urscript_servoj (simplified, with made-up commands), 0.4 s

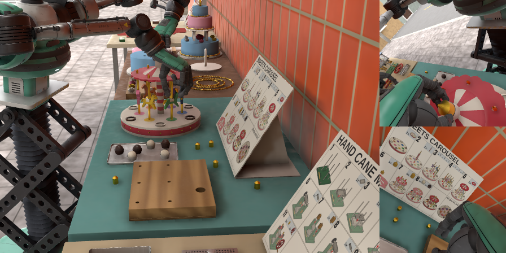R joints 113 54 -103 104 74 -60 46, 570 -175 190, 1 0 -100, 98 19 1, 21, tips 13 20 124, 21 55 126, 7 57 125, -10 40 66, -22 39 59. L joints 119 53 -106 98 138 -77 -72, 434 140 222, 0 0 -100, 37 93 0, 18, tips 17 -31 124, 24 -66 125, 6 -63 125, -10 -42 56, -22 -42 51. Torso joints 258. Base. Camera 858 -1389 573, -19 91 -37, 98 20 -1
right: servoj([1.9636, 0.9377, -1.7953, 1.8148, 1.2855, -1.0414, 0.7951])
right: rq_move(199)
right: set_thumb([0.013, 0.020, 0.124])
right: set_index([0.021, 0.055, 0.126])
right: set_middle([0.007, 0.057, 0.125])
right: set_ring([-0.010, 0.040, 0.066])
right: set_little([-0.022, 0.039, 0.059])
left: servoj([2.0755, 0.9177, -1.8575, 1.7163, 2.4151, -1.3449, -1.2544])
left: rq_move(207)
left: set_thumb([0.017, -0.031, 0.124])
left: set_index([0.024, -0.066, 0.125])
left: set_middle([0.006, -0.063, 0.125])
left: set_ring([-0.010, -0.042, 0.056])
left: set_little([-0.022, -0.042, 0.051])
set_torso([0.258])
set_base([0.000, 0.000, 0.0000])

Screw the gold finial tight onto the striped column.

right: servoj([1.9658, 0.9407, -1.7939, 1.8169, 1.2881, -1.0429, 0.7932])
right: set_little([-0.021, 0.039, 0.059])
left: servoj([1.9826, 0.6409, -1.7794, 1.4524, 2.4238, -1.8123, -1.8720])
left: rq_move(247)
left: set_thumb([0.018, -0.058, 0.113])
left: set_index([0.022, -0.054, 0.121])
left: set_middle([0.005, -0.051, 0.120])
left: set_ring([-0.011, -0.043, 0.055])
set_torso([0.257])
set_base([0.000, 0.000, -0.0001])
